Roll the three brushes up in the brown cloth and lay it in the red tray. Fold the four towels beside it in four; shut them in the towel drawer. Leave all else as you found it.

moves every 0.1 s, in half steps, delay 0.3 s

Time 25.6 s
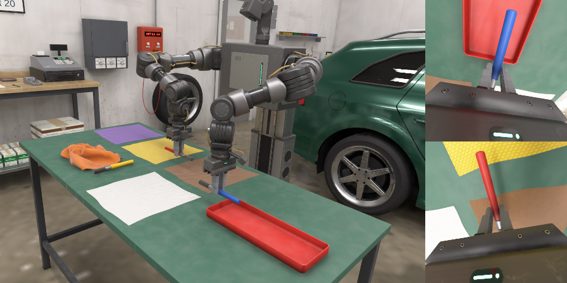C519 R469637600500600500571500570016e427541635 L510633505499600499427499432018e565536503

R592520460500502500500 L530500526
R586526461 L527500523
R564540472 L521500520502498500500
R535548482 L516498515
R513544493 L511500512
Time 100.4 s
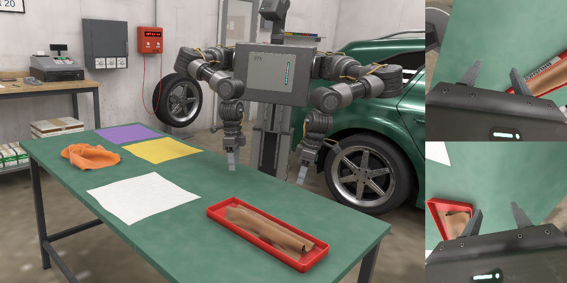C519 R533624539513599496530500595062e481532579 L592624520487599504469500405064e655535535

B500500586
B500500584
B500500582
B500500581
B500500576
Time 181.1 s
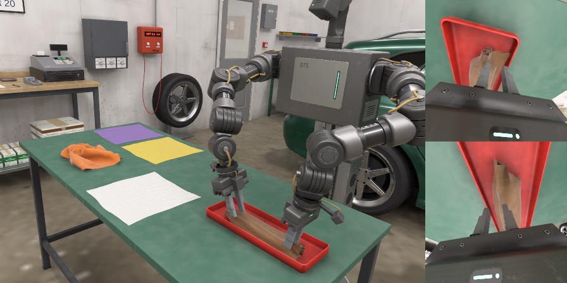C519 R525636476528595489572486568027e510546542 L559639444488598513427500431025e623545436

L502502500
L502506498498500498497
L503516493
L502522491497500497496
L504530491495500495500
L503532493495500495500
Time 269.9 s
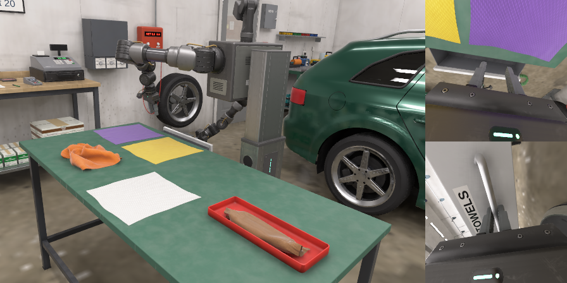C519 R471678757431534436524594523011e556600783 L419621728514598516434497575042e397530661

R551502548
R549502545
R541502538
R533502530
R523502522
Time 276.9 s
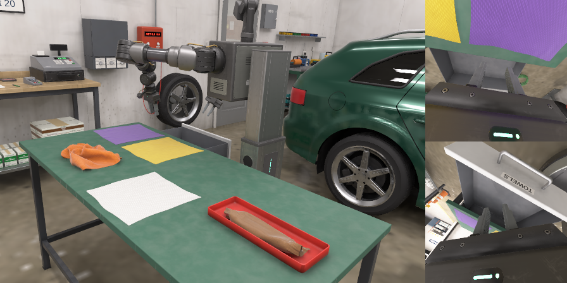C519 R490632786450584480585544472027e575540817 L419622728513598516434497575042e397530662

R459492480498530474500 L490508500495498503500
R457492481498528472500 L492510500495498505496
R455494479498528472500 L490512500495500505500
R452492478498528472500e397476451 L490510502493500504496
R452496478496528472500 L492510500493500504500
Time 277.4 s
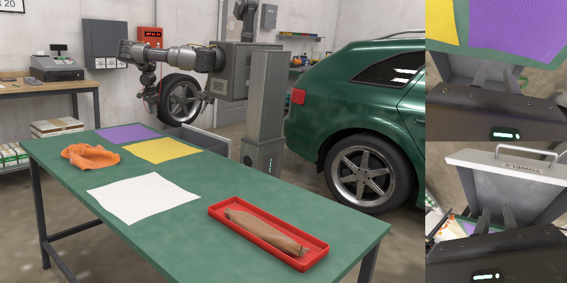C519 R481628782462592490583529452025e557535813 L417623728511599513434498575034e398530664

R453496480496528472500 L492508502495500503500
R457498481496524474500 L494508499497500503500
R463496481500520480500 L494506501497500503500
R475498487499514486500
R484500491500508492500 L498502500498500502497
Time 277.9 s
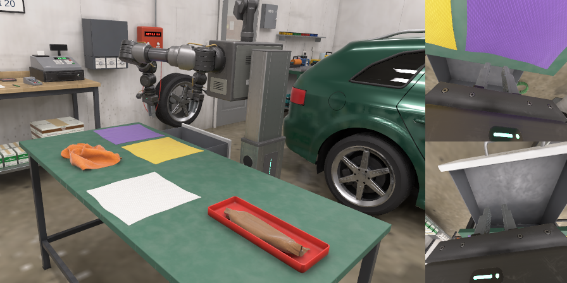C519 R470627777483598494574509433024e533532801 L415626728508599507434500575026e400530669

R493500497499504496500
hold
hold
hold
hold
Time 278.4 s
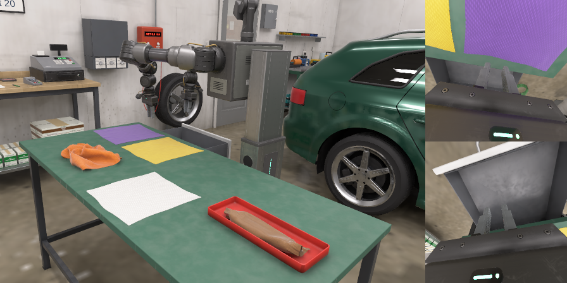C519 R464627774494600494566500425024e522532792 L414627728506600506434500575025e400531670

hold
B500500502
B500500506
B500500513
B500500520
B500500527
B500500533
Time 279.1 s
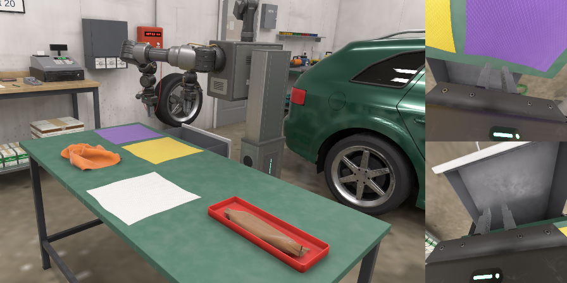C519 R463627773493600494567500426024e521532792 L414627727506600506433500574023e400531670

R500500498 L500500498 B500500540
R500500498 B500500547
B500500552
B500500557
R500498498 L501498496 B500500561
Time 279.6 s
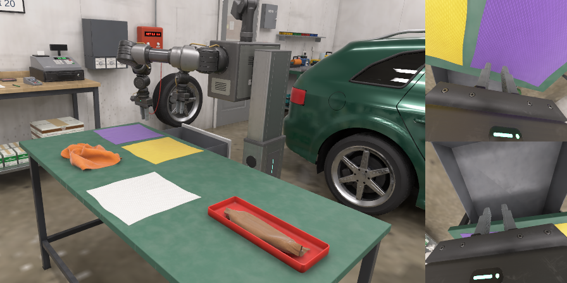C519 R451627762494600493575500434024e508532788 L407627711505600506425500566023e401531654

R500498498 L502498498500498500500 B500500567
B500500571
R500500498 B500500575
B500500578
L502500498 B500500581
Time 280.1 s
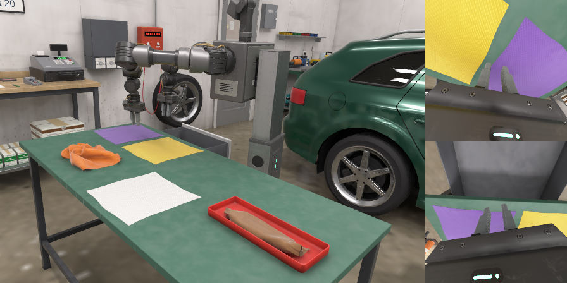C519 R432627737496600492588500453024e483532776 L401627678504600508412500547023e407531622

B500500584
B500500586
B500500585
B500500588
B500500588
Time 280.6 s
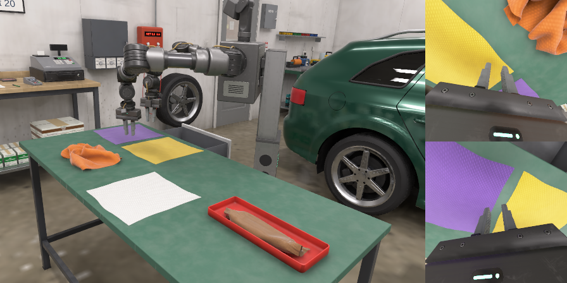C519 R416627699499600491598500480024e454532752 L404627633502600508402500519023e426531582

B500500587
B500500586
B500500583
B500500582
B500500580
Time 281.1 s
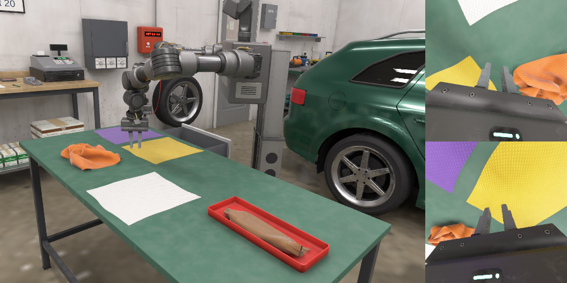C519 R413627655502600491599500513024e432532718 L423627589499600508401500487023e459531548

B500500577
L500500500 B500500573
B500500568
B500500563
B500500558
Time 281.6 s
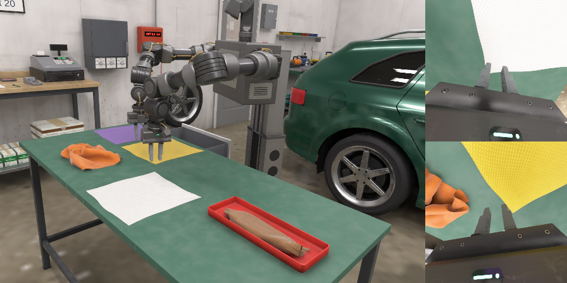C519 R423627613504600492590500543024e422532674 L453627553496600508410500457023e505531524

L498498502 B500500553
B500500548
B500500541
R498500502 B500500535
L498500502 B500500528
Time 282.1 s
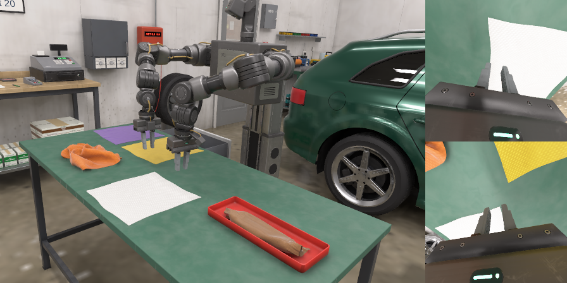C519 R437627588506600493579500561024e423532648 L479627536495600507421500439023e536531518

B500500521
R498500502 B500500515
L496500501500502500500 B500500508
R498500502
hold
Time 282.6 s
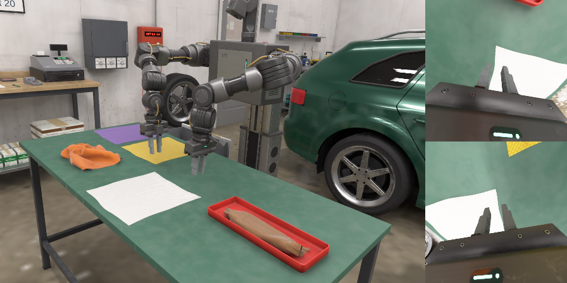C519 R445627578506600494573500568024e425532636 L492627530494600506427500431023e550531517

hold
hold
L502498500
hold
hold
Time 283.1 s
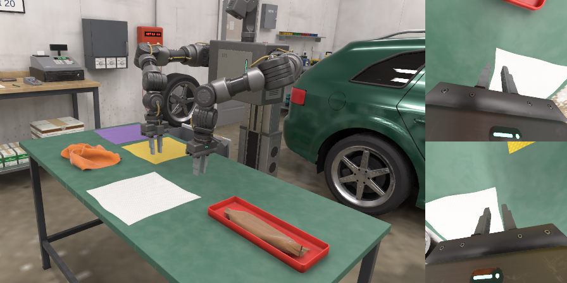C519 R445627577506600494573500569024e425532635 L492627529494600506427500432023e551531517

hold
R498504500 L498504500
R498512498 L498512498
R493524497500500502500 L495524497
R491536496502500502500 L494536493498500498500
R487548497503500503500 L492550493
R489558496 L492560493497500497500
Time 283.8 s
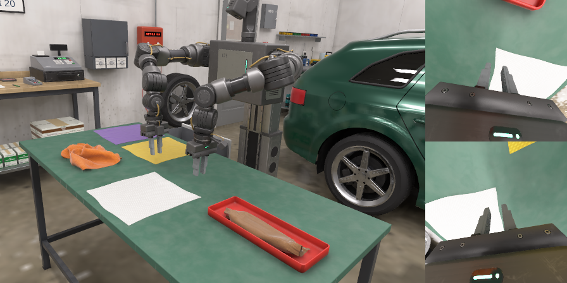C519 R445628577506600494573500569024e426533635 L492628529494600506427500432023e550532518

R491564498503500503500 L493564495
R493564497 L495562497498498498500
R496556499 L500556498498498498500
R498546500 L502546500
R500532500 L500532500
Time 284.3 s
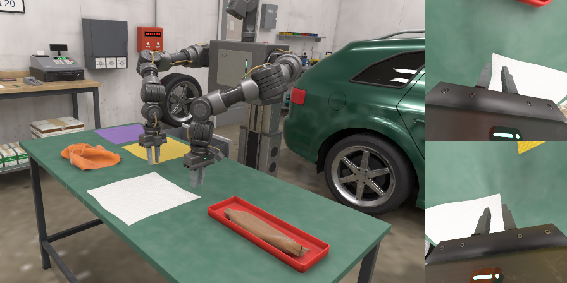C519 R443640576504600496573500569024e429541632 L490639528496600505427500432023e546539519

R500520500500500500496 L500520500500500500497
L498508500
R500504500500500502490 L498504500500500500494
R498504498 L498504498
R498504498500500500497 L497504497500500500497
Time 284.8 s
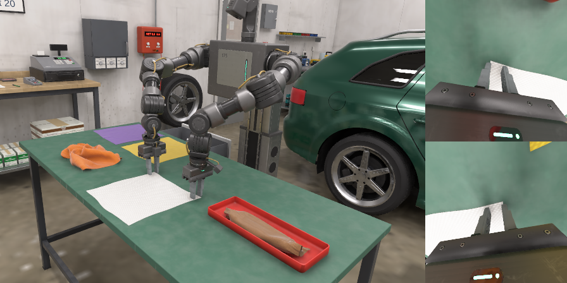C519 R442650576504600496573500569023e432548631 L490650527497600504428500431020e543546521

R497504497
R495504497500500500494 L497504497500500500494
R495504497500500500494 L497504495500500500494
R495504497 L495504495
R495504497
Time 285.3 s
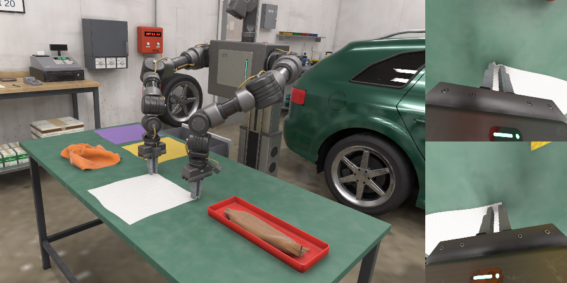C519 R442650576503600496573500569011e432549630 L489650527497600504428500431012e543546522

hold
L500504498500500500490
hold
L502504498
hold
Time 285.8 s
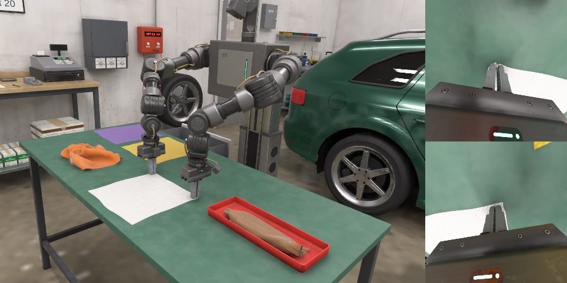C519 R441650575503600496573500569001e433549630 L489650527496600504428500431006e542546522

R498500502 L502500500
R501494504502500498500 L504494501502500498500
R506482507503500497500 L510482506503500495500e502480498
R511472512505500495500 L512472510505500495500
R514464515505500495500 L515464513505500495500
R514466515505500495500 L515466513505500495500
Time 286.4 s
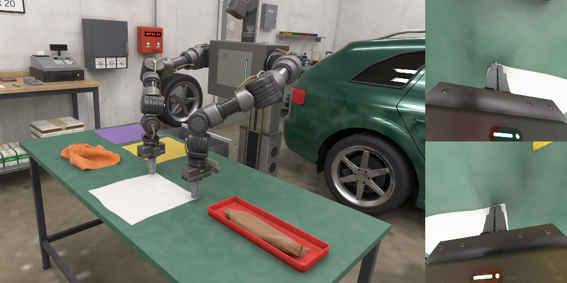C519 R441649575504600497573499569001e432548630 L489649527497600504428501431002e542546522

R510472510505500495500e495478503 L511474512505500495500
R508484507e498482500 L508484507
hold
hold
hold
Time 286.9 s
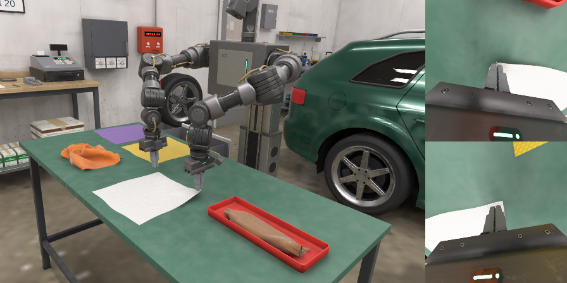C519 R444642578508600501573494568001e430544631 L492642529501600508428506431002e544541520

hold
R502502498500500500506
R503504495498500502516
R509510492497500503500
R512516489495500505513
R510524490493500506500
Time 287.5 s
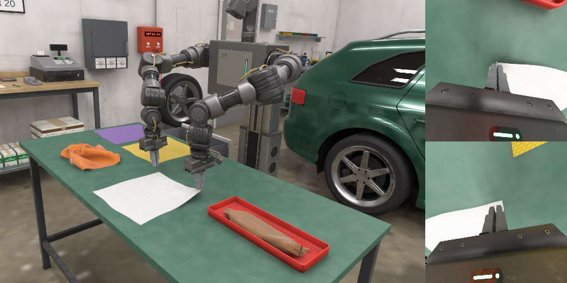C519 R444642578508600501573494568016e431542631 L492642529501600508428507431002e544540520

R507528492493500508500
R502530498
R502526500
R498518500
R500512500
